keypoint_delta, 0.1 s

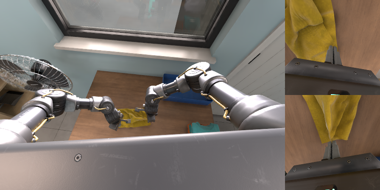R 51 809 253, 0 100 -1, -11 1 99, 2. L -169 837 210, 1 100 0, -36 0 -93, 2. Base. Camera 855, 0 88 48, 100 0 0

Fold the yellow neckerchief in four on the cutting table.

R500500500500500496500500505 L498493500501500504498500496
